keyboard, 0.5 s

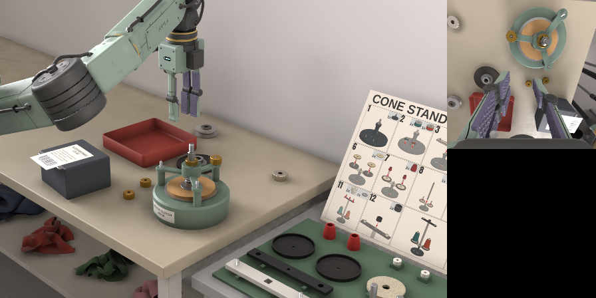R -73 572 1444, 1 100 0, -64 0 -77, 37. Base. Camera 1571, 1 42 91, 100 -2 0

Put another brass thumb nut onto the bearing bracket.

> a66 f26 w28 q58
